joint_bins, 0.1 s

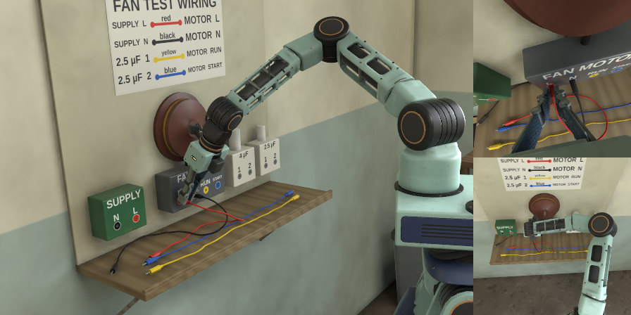R joints 46 58 67 108 -101 55 91, 644 -50 108, 50 -21 -84, -38 -92 0, 12. Torso joints 405. Camera 96 1273 588, 28 -92 -26, -96 -28 -5

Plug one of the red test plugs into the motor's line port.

128 128 128 128 128 128 129 0 128
